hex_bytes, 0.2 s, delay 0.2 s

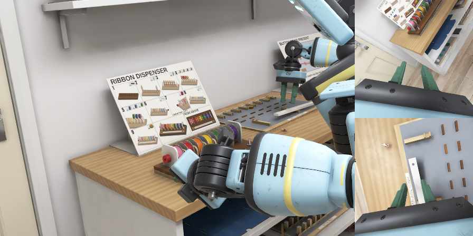R 419 443 1669, -20 96 -21, -70 1 72, 36. L -9 377 794, -25 50 83, 67 71 -22, 40. Base. Camera 523, -2 28 96, 100 8 0

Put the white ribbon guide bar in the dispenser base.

7EC80F815800800800ACC800800800800800800A28800800800
